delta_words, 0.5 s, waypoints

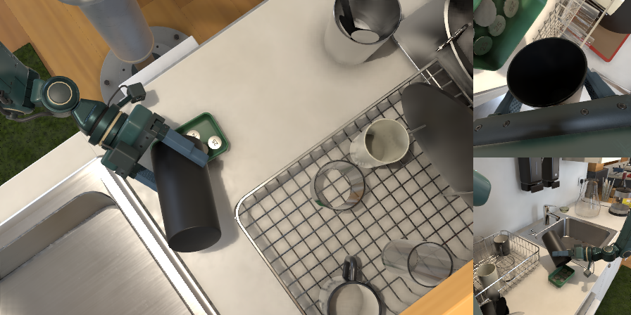R -84 826 65, 82 26 -51, 53 -69 50, 84. Camera 1826, 0 99 11, 100 0 0

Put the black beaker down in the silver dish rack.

R right 33 up 54 near 16 tipaway 28 cw 8 tipright 8 close 10
